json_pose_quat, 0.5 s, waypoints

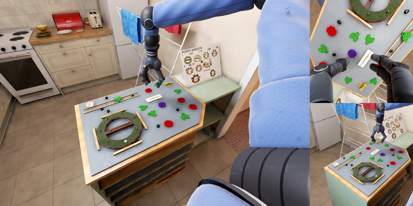R 752 -369 205, 0 0 -100, 87 49 0, 53, tips 0 -40 177, 15 36 178, -15 36 178. Base. Camera 129 -47 682, 65 -35 -68, -48 -88 0
{"arm": {"position": [0.752, -0.369, 0.205], "rotation": [0.001, -0.506, -0.862, -0.001], "gripper": 0.053, "thumb": [0.000, -0.040, 0.177], "index": [0.015, 0.036, 0.178], "middle": [-0.015, 0.036, 0.178]}, "base": [0.000, 0.000, 0.000]}

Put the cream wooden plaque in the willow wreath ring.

{"arm": {"position": [0.810, -0.412, 0.082], "rotation": [-0.003, -0.706, -0.709, -0.004], "gripper": 0.048, "thumb": [0.000, -0.036, 0.176], "index": [0.015, 0.035, 0.178], "middle": [-0.015, 0.035, 0.178]}}
